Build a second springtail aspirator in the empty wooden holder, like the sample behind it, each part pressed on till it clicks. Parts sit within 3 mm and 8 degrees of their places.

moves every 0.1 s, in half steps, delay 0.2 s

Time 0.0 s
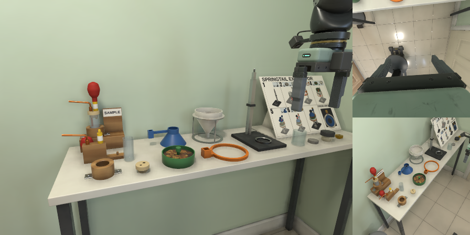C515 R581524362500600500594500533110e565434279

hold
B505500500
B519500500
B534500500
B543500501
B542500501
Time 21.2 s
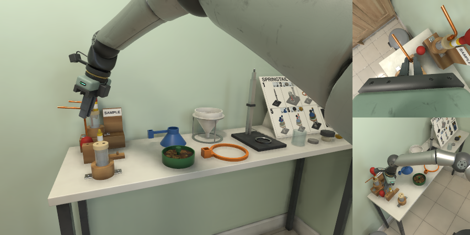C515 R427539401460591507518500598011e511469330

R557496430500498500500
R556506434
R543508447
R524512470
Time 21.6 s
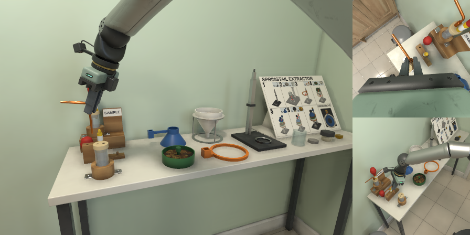C515 R437533389459591508518500598011e522453322

R511514487
R504510496
hold
hold
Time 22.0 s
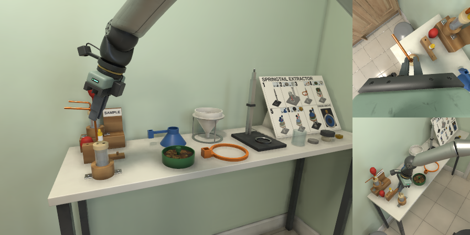C515 R444536381459591507518500598011e528448318

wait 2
R502502498500500502500
R502504498
R502510500
R500516500
R500524500
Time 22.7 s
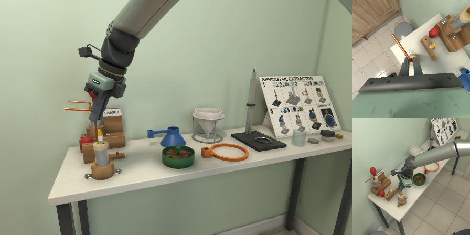C515 R444536380459591507518500598011e528448318

R500532500
R500544500
R500550500e503524522
R500546500e503524520
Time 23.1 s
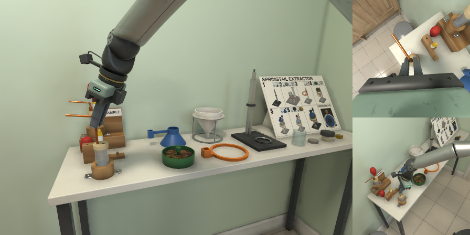C515 R444540380459591507518500598011e528449320

R500536500e499516512
R500524500e497510508
R500516502e498506504
R500508500e498504502
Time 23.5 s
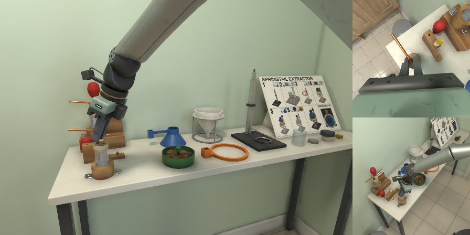C515 R444551380459591507518500598011e528454324

Re498502500
R500506500498500500500
hold
hold
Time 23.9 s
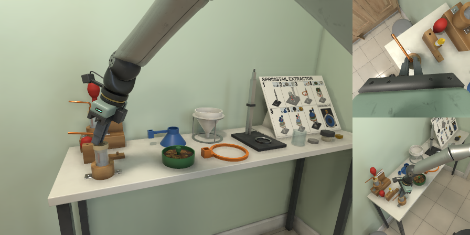C515 R444553380458591508518500598011e528455325

R500504500
R500502500500500500514
R500502500500500500511
hold
hold
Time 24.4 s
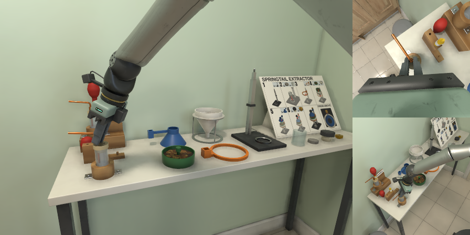C515 R444553381458591507518500598020e528455325

hold
hold
R506490498
R510478497
R516464497
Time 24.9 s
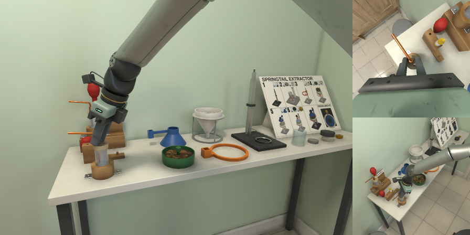C515 R444553381458591507518500598022e528455325

R520458499
R514466505
R505480516500500500512
R492500535
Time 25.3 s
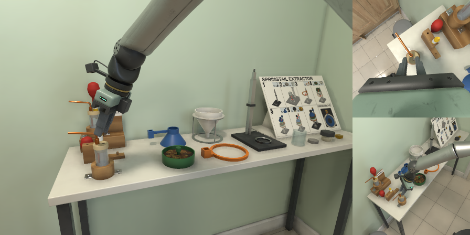C515 R448545380458591507518500598022e531451322

R482514553500502498500
R475524568
R471524570500500498500
R476522564
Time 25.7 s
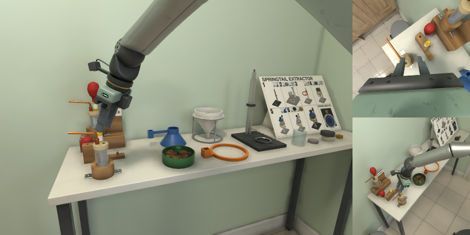C515 R445545389459591507519501598034e529455325

R481516549
R488510533
R491506521
hold
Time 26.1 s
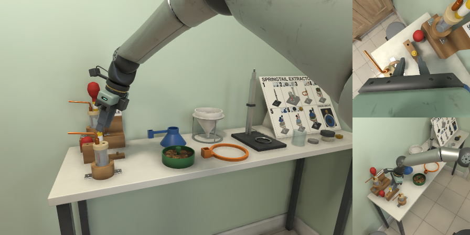C515 R440550402460591507518501598034e521468332

hold
R500500500
hold
hold
R496510500500500498500
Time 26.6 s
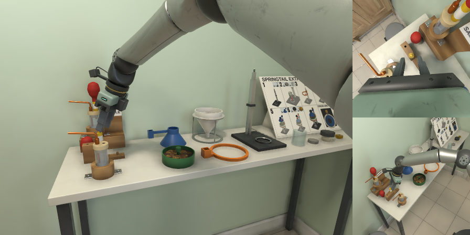C515 R439550404460591507518500598034e519471333

R490520503
R484532503
R484536505502500500500
R486530503
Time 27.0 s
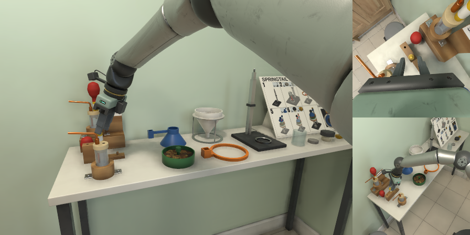C515 R438552404460592507518500598034e518473334

R492518503
R498508500
hold
R500500500
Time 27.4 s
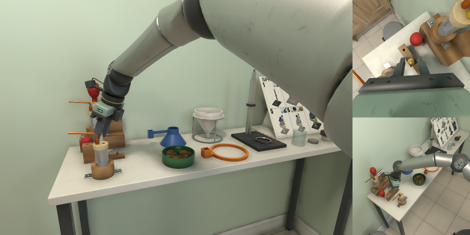C515 R436559405461592508518500598034e515477335

R500500500500500500474
R500500500
hold
hold
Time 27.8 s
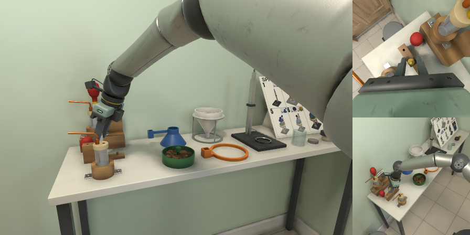C515 R435559405461592508518500598016e515477335

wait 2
R500488500
R500470500
R502446500
R504432494500498500500
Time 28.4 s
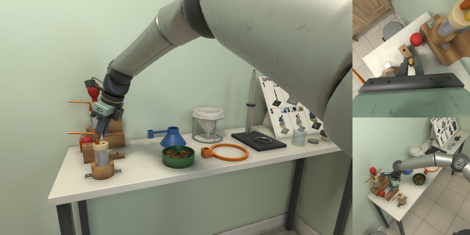C515 R435557405461592508518500598016e515476335

R512436475500488500500
R523452452498476500500
R533468432498466500500
R539478419498460500500
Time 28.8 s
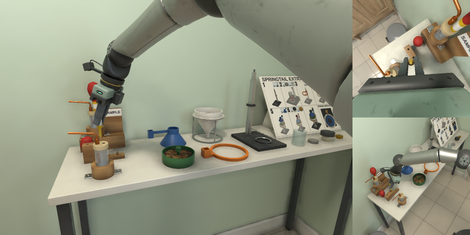C515 R437544401460592505512499599016e518469332

R533486428498464500500
R526492444498472500500
R516502467500482498500
R509508485500490500500
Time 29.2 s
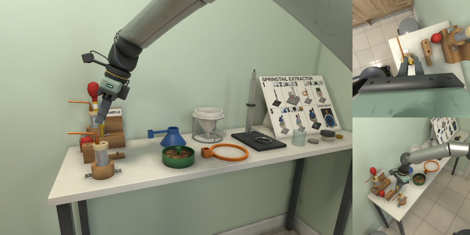C515 R444539387460591495488500599016e529459328

R502508494
hold
hold
R500502500
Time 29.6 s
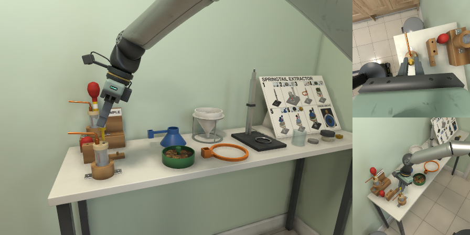C515 R447540382460591491479500598016e532458327

hold
R500500500
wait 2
R500508500
R500516500502500498500
R500522500
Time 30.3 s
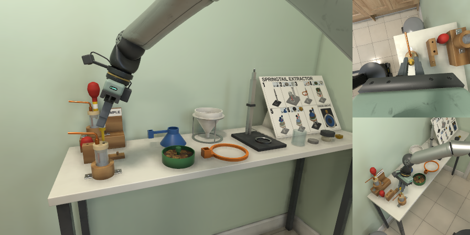C515 R447541382460591491479500598016e532458327

R498526498
R500532500
R500532500
R500526500
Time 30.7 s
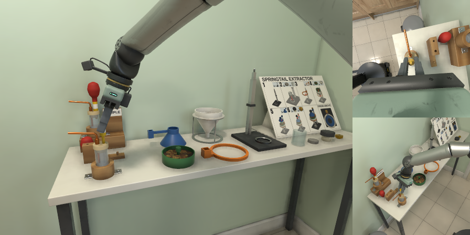C515 R447545382461592492479499598016e531459328

R500516500
R500508500
hold
hold
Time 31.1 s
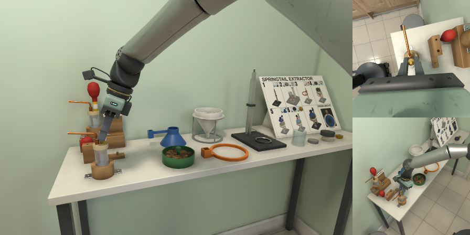C515 R447550382461592492479499598016e531461330

R500504500
R500500500500500500514
R500500500500500500511
hold
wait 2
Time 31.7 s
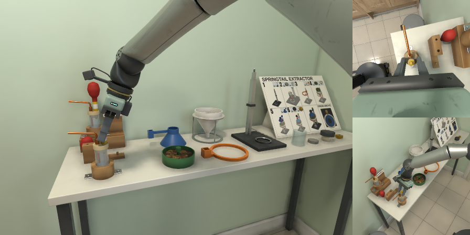C515 R447550382461592492479500598030e531461330

hold
R506488502
R510474503500500500535
R518458505
R520450505500498498500
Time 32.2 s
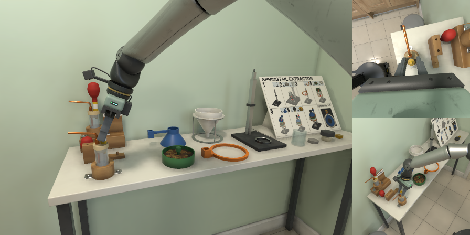C515 R447550382461592492479500598027e531461329

R515454507502490494500
R503468512503480488500
R489488517507464480500
R479500521512450473500
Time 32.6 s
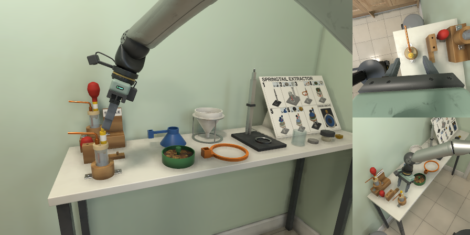C515 R451541383462592492477499597062e533457327

R472506526518442469500
R470508528522440468500
R468512532526438470500
R466516534530436474500
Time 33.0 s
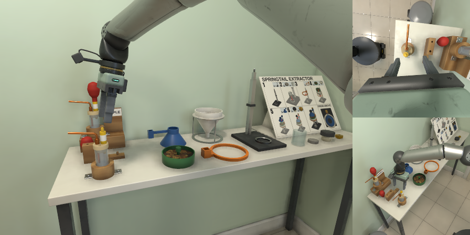C515 R447538388485598491444499583062e518464329

R464526536533436478500
R460534537535438482500e464516494
R459544539537438485500e480510495
R456550537540436491500
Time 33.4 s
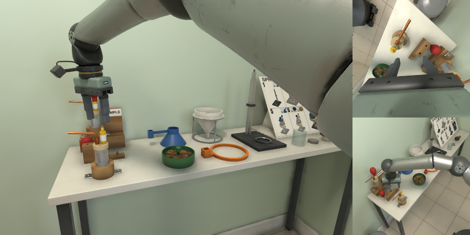C515 R440542395505599510411499546062e503471328

R454552535538438497500
R456548533536442502500
R462542527530450504500
R469532518524458504500
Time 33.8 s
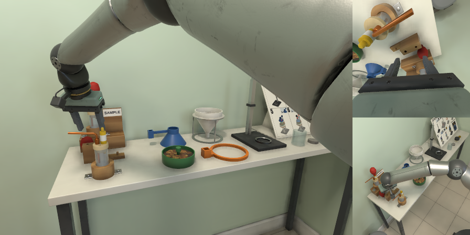C515 R432551402502593536400500506062e500473328

R479522513516472505500
R486514507510484503500
R494508502504492502500
hold
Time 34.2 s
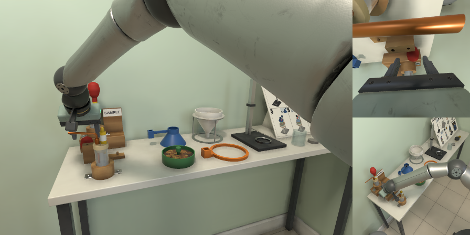C515 R424559408484583553405500470062e500474328

hold
hold
hold
R498512506
R495524514
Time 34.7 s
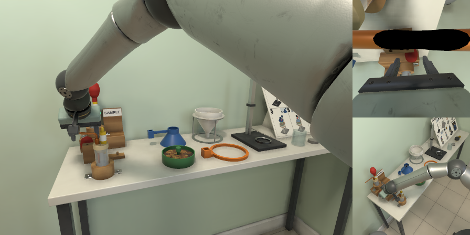C515 R423560408481582554406500467062e501474329

R492536523
R492538525
R493532520
R495520514502500502500
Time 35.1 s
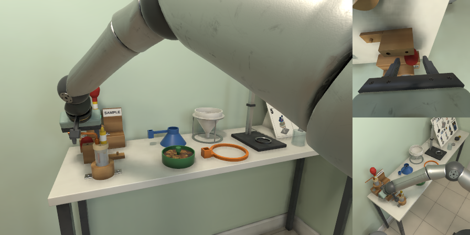C515 R422565411481582554406500467062e499479330

R496510506
hold
hold
R500500500500500500470
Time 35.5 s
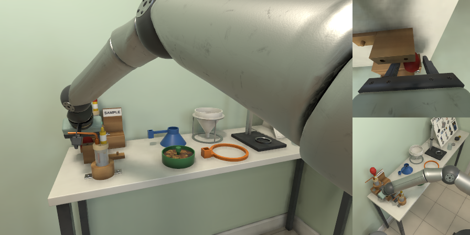C515 R421570414481582554406500467062e497485332

hold
hold
hold
hold
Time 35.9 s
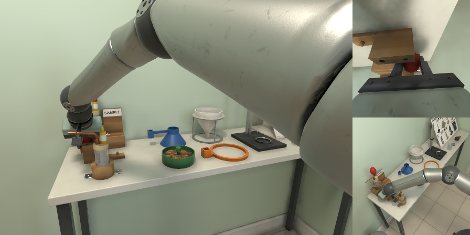C515 R421570414481582554406500467042e497485332

hold
R500488500
R502472500
R506448496
R509428487500498500500e526452492
R520418473500496498500e539434487
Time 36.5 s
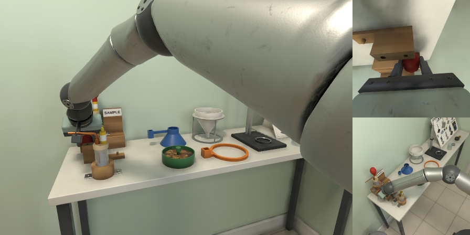C515 R421567414481582554406500467042e498483331

R533418462498494498500
R545426449498494500500
R550436440498492500500
R556446436498492500500
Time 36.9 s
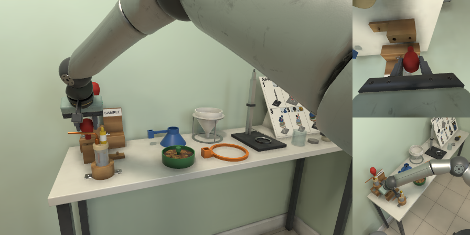C515 R425550409479582554407500464042e506469328

R558454434498492498500
R554458436498492498500
R548464443498492500500
R539472453498494500500
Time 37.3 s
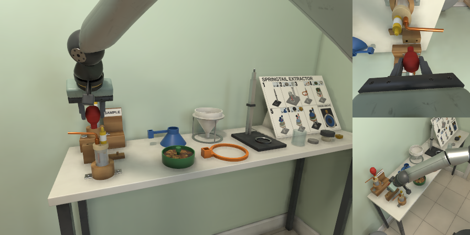C515 R437537395476582552409500459042e518450318

R528482466
R517496481500498500500
R509506491500498500500
hold
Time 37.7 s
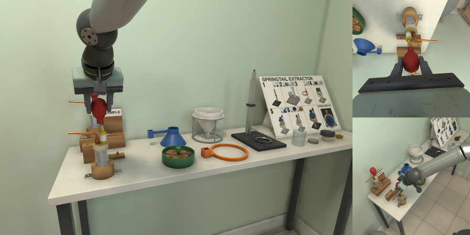C515 R446531385474582551411500455042e527439309

hold
hold
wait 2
R500508500498500500500
R500516498
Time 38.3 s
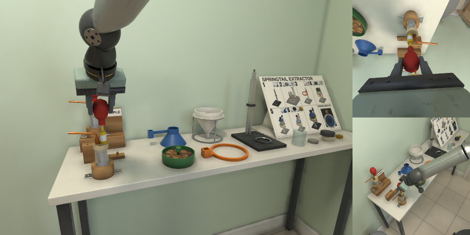C515 R447531384474582551411500454042e527439309

R500520500
R498520500
R500518500
R500514498
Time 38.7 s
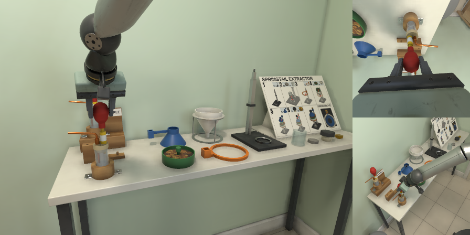C515 R447534383474583550411499454042e527440310

R500508500
hold
hold
R500506498
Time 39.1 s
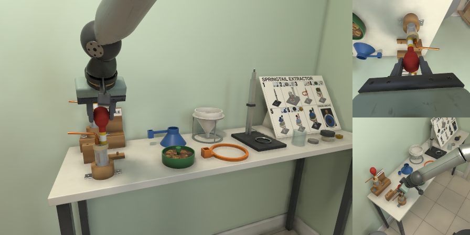C515 R447537384474582550411500454042e525440310

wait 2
R500504498
R500502498498500498514
R498502498498500498512
R498500500498500500500
hold
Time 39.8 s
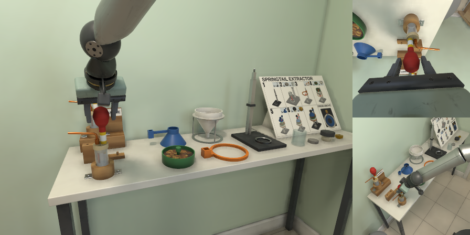C515 R447537383474583550411500454055e525440310

hold
hold
R504492496
R507480487
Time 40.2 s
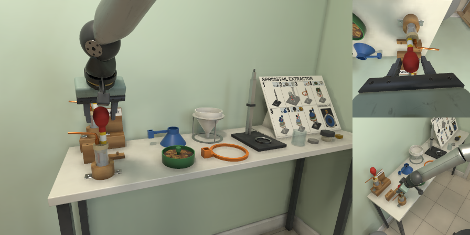C515 R447537383474583550411500454054e526441310

R512462477
R518450465500500500540
R527448454500500500540
R532456446500500500536
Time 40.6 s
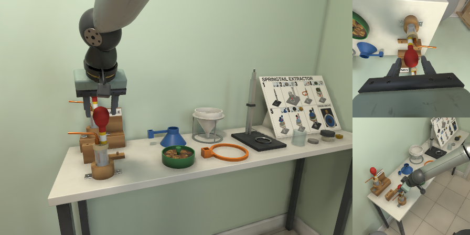C515 R448532381474583550411500454054e528437307

R531468450
R525478458
R518486473
R511492483
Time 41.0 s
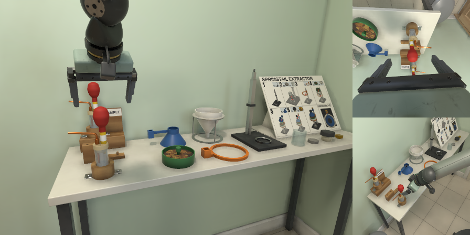C515 R455522370474583550411500455110e533429293

R504498494
hold
hold
hold
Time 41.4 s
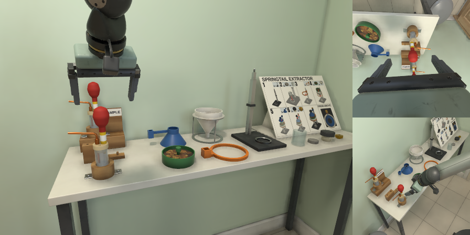C515 R458520366474583550411500454110e535426288

hold
hold
hold
hold
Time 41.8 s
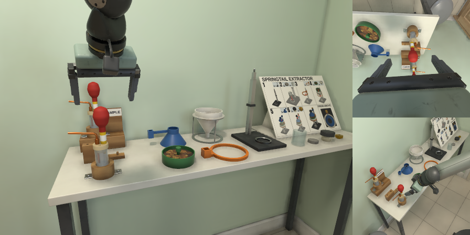C515 R458520366474583550411500455110e535426288

hold
hold
hold
hold
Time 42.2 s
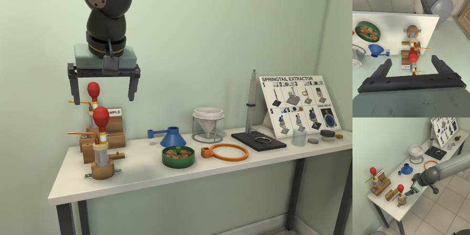C515 R458520366474583550411500455110e535426288

done
